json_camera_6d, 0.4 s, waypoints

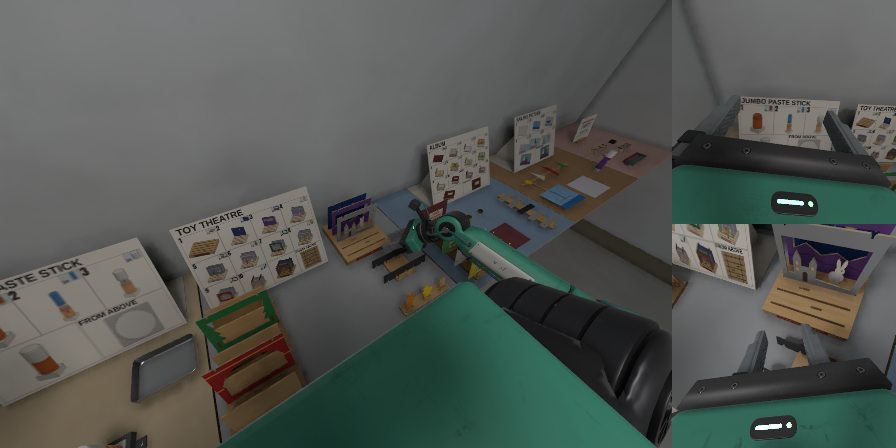R 177 57 747, -63 25 73, 49 -60 63, 45. L -655 158 189, -39 -43 82, 92 -24 31, 110. Base. Head -30 46. Camera 729, 0 -70 -72
{"right": {"position": [0.177, 0.057, 0.747], "rotation": [-0.601, -0.756, -0.259, 0.489, -0.604, 0.629], "gripper": 0.045}, "left": {"position": [-0.655, 0.158, 0.189], "rotation": [-0.067, -0.871, -0.486, 0.920, -0.242, 0.307], "gripper": 0.110}, "base": [0.000, 0.000, 0.000], "head": [-0.527, 0.800]}

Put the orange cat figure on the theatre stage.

{"right": {"position": [0.198, 0.138, 0.709], "rotation": [-0.418, -0.906, -0.061, 0.820, -0.406, 0.404], "gripper": 0.051}, "left": {"position": [-0.655, 0.159, 0.189], "rotation": [-0.067, -0.871, -0.487, 0.920, -0.242, 0.307], "gripper": 0.110}, "base": [0.000, 0.000, 0.000], "head": [-0.527, 0.800]}
